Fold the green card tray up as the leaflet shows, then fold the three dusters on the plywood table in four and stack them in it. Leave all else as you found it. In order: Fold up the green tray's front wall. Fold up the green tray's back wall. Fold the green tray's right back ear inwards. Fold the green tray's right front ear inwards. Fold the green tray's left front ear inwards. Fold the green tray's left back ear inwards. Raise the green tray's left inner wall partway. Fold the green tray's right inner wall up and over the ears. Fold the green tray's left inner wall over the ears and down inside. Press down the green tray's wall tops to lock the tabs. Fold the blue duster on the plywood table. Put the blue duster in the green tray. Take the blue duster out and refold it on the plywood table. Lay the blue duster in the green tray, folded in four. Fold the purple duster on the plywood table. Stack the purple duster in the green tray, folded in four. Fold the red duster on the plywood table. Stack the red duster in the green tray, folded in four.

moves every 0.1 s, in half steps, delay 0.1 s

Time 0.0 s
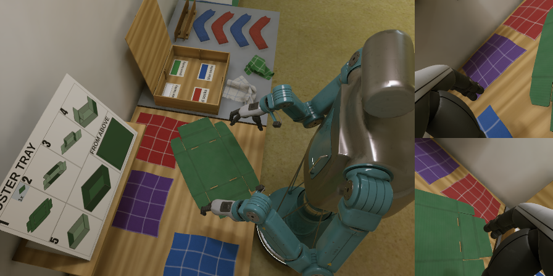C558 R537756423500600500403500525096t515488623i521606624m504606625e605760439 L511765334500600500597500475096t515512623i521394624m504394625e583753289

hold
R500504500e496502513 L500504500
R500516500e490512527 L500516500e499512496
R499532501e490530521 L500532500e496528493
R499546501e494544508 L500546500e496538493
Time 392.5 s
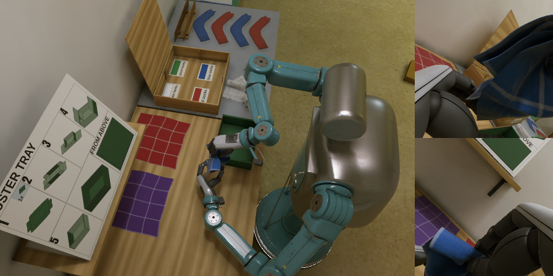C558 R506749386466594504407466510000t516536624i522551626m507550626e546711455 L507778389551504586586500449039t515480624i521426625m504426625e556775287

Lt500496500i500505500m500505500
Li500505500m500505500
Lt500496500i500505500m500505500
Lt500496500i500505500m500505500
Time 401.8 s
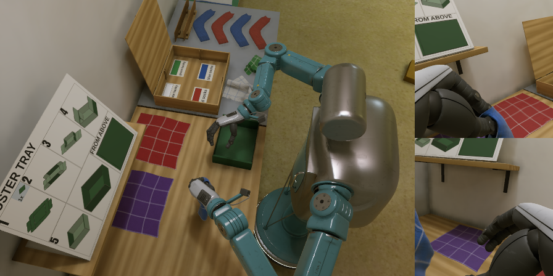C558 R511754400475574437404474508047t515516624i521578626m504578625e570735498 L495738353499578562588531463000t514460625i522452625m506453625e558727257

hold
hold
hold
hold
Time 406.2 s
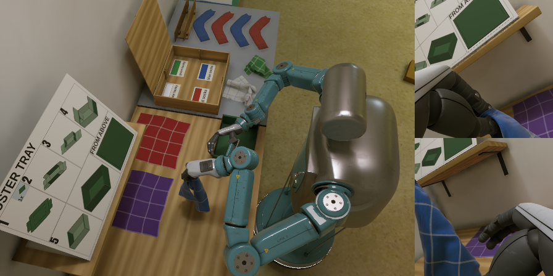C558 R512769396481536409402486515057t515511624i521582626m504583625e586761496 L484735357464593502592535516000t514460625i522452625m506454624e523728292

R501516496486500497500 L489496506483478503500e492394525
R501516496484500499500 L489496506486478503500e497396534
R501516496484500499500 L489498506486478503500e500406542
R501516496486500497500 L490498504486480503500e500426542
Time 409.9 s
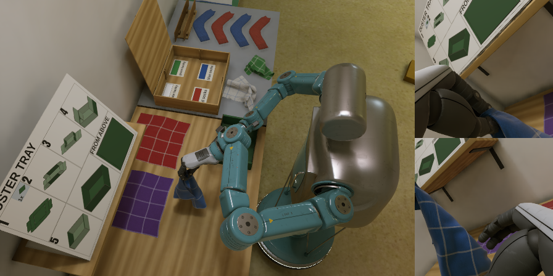C558 R513773395482521404402491517057t515511624i521582626m504583625e593771491 L480734358463590477585543531000t514460625i522452625m506454624e521698304

R492500494496496499500m500499500 L504482499500520500500
R490498493494494500500t501513499i500493499m500496499 L506478497500522500500
R489500494494494497500t500503500i500497500m500497500 L504478499500524500500
R486498494494494497500t500508499i500494499m500496499 L504478501500524500500
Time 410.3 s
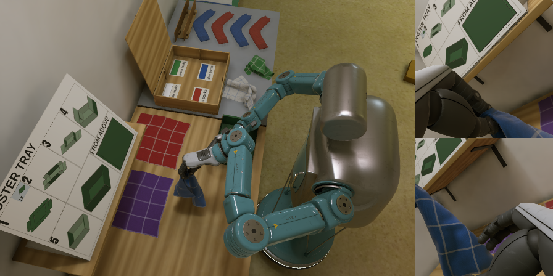C558 R511773394485518403401492514046t516519624i521578625m504580625e591770491 L481731358461590482588543520000t514460625i522452625m506454624e524696299

R487498493494494500500t499496500i500501500m500499500 L506478500500524500500
R489498494494496500500i500501500 L507478499501524499500
R489498494494496497500m500500501 L504478499501524499500
R489498494494494497500t500498501 L504478499500524500500
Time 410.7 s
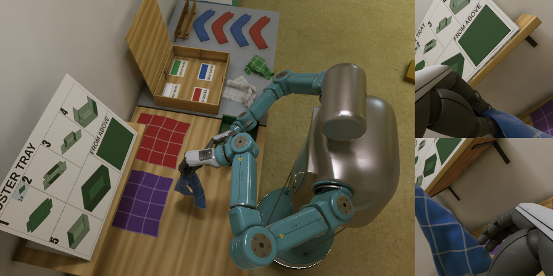C558 R509772393489514402401494510046t515517624i521577625m504578625e587769490 L482726358458590489591542504000t514460625i522453625m506453625e527695292

R487498493496494499500 L504478499500524500500
R489500494496496499500 L504478499500524500500
R489498494493496499500 L504478499500524500500
R489498494493494499500 L506478500500524500500
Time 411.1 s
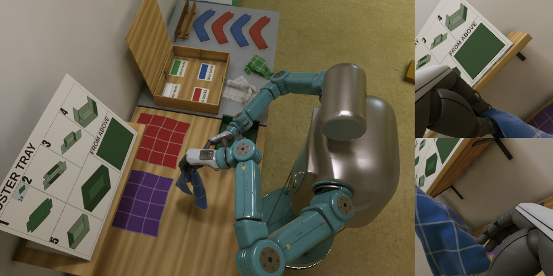C558 R507772391493511401400495507047t515516625i521578625m504578625e584767489 L483722358457590496590542490000t514460625i522453625m506453625e531696284

R487500493496494499500 L504478499500522500500e523500472
R487498493496496499500 L504478499500522500500
R489498494493496499500 L504478499500524500500
R489498494493494499500 L504478499501524499500
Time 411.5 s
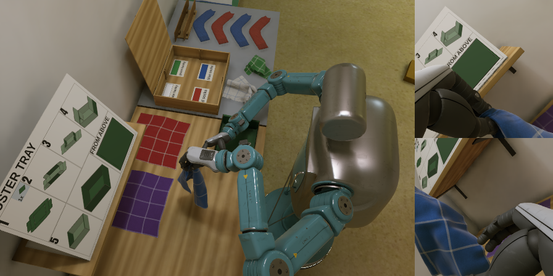C558 R504771390497506400400497503047t515516625i521578625m504578625e580766488 L484717358457590503587542473000t513460625i522453624m506453625e535697279

R489498492494494497500 L504478499501524499500
R487498493496496499500 L503478500500524500500
R489500494496496499500 L503478500500524500500
R489500494493494499500 L504478499500524500500
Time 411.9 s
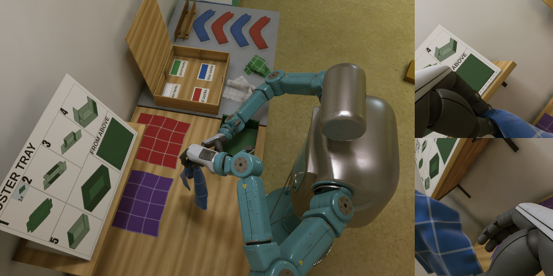C558 R502771388501501400400498499047t515516625i521578625m504578625e577764486 L485712358459590511581542458000t513460625i521454624m506452625e539699274

R487498493493494499500 L504478499500524500500
R487498493496496499500 L504478499500524500500
R490498493496496499500 L504478499500524500500
R489498494494494497500 L504478499500524500500
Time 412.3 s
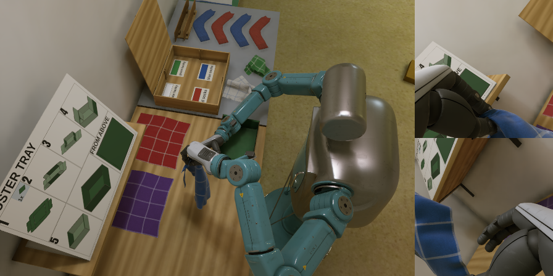C558 R499770387505497400400499495047t515516625i521578625m504578625e574763484 L486707358461590518572542445000t512460625i521454624m506452626e542700271

R487498493493494499500 L503478500501524499500
R487498493493496499500 L503478500501524499500
R489498494496496499500 L503480500500522500500
L501488499501514501500
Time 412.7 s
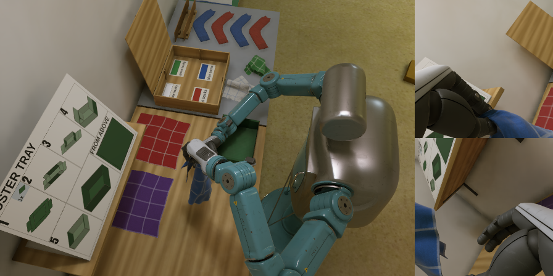C558 R497770386508493401400500492047t515516625i521578625m504578625e571762481 L487703358465591524563542434000t512460625i521454624m506452626e543701270

R499500499
L500500500500500500500
hold
hold
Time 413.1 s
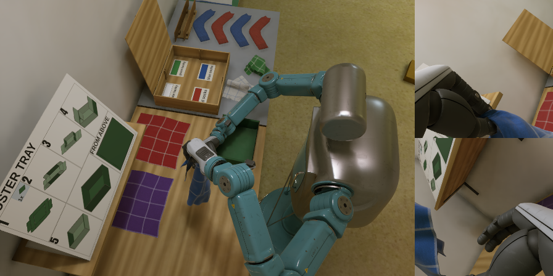C558 R496770385509492401400500491047t515516625i521578625m504578625e569762480 L487701358466590526559542431000t512460625i521454624m506451626e543701269

hold
hold
hold
hold
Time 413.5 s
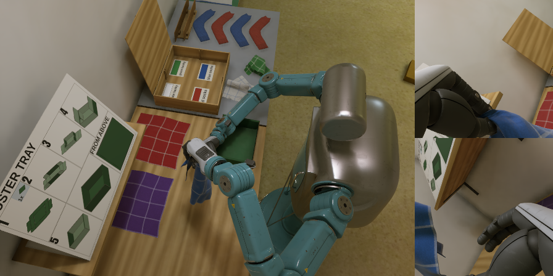C558 R496770385509492401400500491047t515516625i521578625m504578625e569762480 L487701358466590526559542431000t512460625i521454624m506451626e543701270

hold
hold
hold
hold
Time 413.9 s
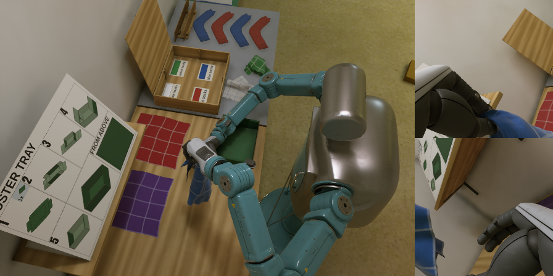C558 R496770385509492401400500491047t515516625i521578625m504578625e569762480 L487701359466590526559542431000t512460625i521454624m506451626e543701270

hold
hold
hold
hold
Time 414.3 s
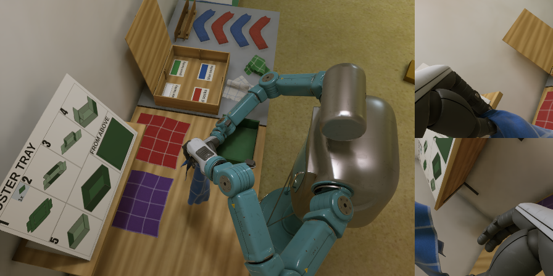C558 R496770385509492401400500491047t515516625i521578625m504578625e569762480 L487701359466590526559542431000t512460625i521454624m506451626e543701270

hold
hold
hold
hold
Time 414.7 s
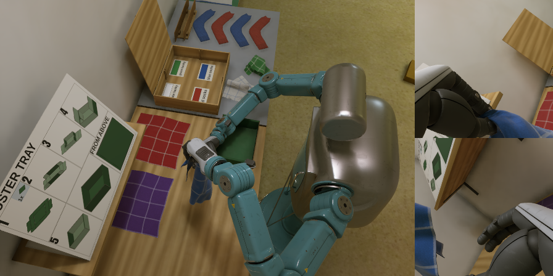C558 R496770385509492401400500491047t515516625i521578625m504578625e569762480 L487701359466590526559542431000t512460625i521454624m506451626e543701270

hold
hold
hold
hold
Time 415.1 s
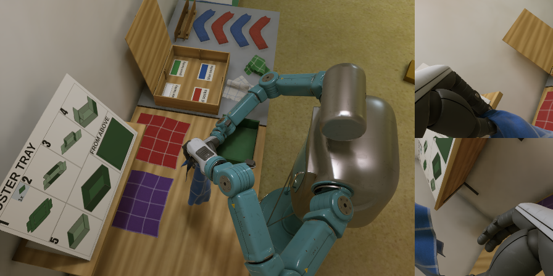C558 R496770385509492401400500491047t515516625i521578625m504578625e569762480 L487701359466590526559542431000t512460625i521454624m506451626e543701270

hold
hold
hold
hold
